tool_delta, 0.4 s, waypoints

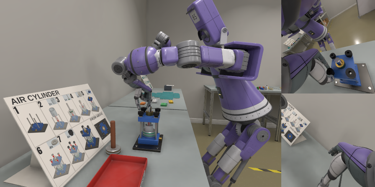R 35 12 1106, 0 100 0, -100 0 2, 96, tips 15 -12 123, 21 106 124, 4 106 125, -13 107 122. L 15 188 781, 0 100 0, -93 0 -35, 14, tips 16 -26 124, 15 -66 126, 7 -45 63, -10 -43 56. Base. Camera 350, 0 16 99, 100 0 0

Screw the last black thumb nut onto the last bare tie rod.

R500500500 L501500498500500394503t500501500i500497500m500501506r500502506 B500500500
